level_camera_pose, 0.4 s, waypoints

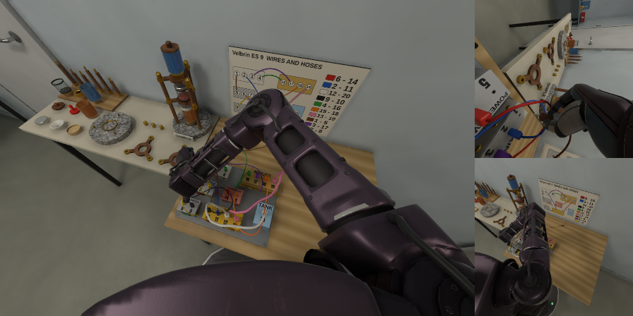R -150 535 342, 40 68 62, -84 0 54, 1, tips 15 29 104, 15 48 105, 6 37 52, -9 36 47, -18 35 42. Base. Head -5 57. Camera 649, 0 84 54, 100 0 0
R463634335540568562416500554001t500500500i500500500m500500500r500500500l500500500 B500500500 E500500

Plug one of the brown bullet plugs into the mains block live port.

R464641339540568562416500554000t500514495i501485494r500499500 E499500
